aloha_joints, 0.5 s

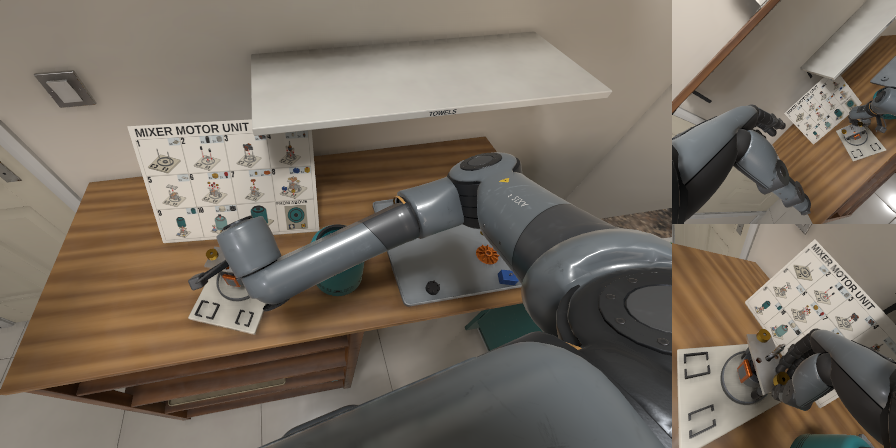R joints 57 36 -87 114 20 -77 91, 486 46 1028, 0 -1 -100, 99 16 0, 16, tips 16 30 124, 25 62 125, 6 62 124, -14 43 57. L joints 16 88 43 124 109 -104 25, 390 327 1487, 0 1 -100, -94 34 0, 96, tips 17 13 122, 29 -106 123, 6 -107 125, -18 -107 121. Torso joints 845. Base. Head -20 54. Camera 119 -25 1591, 56 -20 -80, -34 -94 0
[0.279, 1.539, 0.750, 2.172, 1.909, -1.807, 0.441, 1.00, 0.017, 0.013, 0.122, 0.029, -0.106, 0.123, 0.006, -0.107, 0.125, -0.018, -0.107, 0.121, 0.997, 0.625, -1.512, 1.981, 0.344, -1.344, 1.595, 0.17, 0.016, 0.030, 0.124, 0.025, 0.062, 0.125, 0.006, 0.062, 0.124, -0.014, 0.043, 0.057, 0.845, 0.000, 0.000, 0.000, -0.343, 0.935]

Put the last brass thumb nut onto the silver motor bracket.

[0.280, 1.541, 0.748, 2.168, 1.910, -1.806, 0.439, 1.00, 0.017, 0.013, 0.122, 0.029, -0.106, 0.123, 0.006, -0.107, 0.125, -0.018, -0.107, 0.121, 0.950, 0.451, -1.450, 1.870, 0.356, -1.685, 1.910, 0.01, 0.019, 0.048, 0.118, 0.024, 0.052, 0.122, 0.006, 0.054, 0.120, -0.013, 0.043, 0.057, 0.844, 0.000, 0.000, 0.000, -0.343, 0.935]
